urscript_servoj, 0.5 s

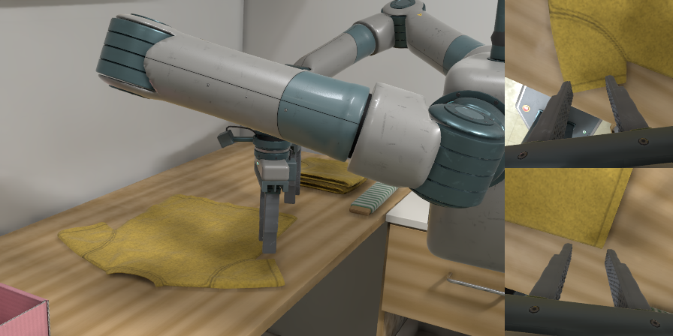R joints 111 46 -122 119 96 -71 53, 519 -257 871, -3 -3 -100, 26 -97 2, 48. L joints 105 17 -109 125 -87 70 -41, 436 22 875, 0 0 -100, 57 -82 0, 48. Torso joints 638. Base. Camera -93 1068 1372, 46 -84 -29, -87 -49 4
servoj([1.9425, 0.7974, -2.1350, 2.0728, 1.6778, -1.2362, 0.9168]) # right
rq_move(159) # right
servoj([1.8248, 0.3032, -1.9055, 2.1741, -1.5151, 1.2282, -0.7111]) # left
rq_move(159) # left
set_torso([0.638])
set_base([0.000, 0.000, 0.0000])

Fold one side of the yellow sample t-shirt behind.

servoj([1.8874, 0.7899, -2.1559, 2.0850, 1.5961, -1.1544, 1.1008]) # right
rq_move(165) # right
servoj([1.7681, 0.2680, -1.9478, 2.1733, -1.5996, 1.1979, -0.5954]) # left
rq_move(165) # left
set_torso([0.639])
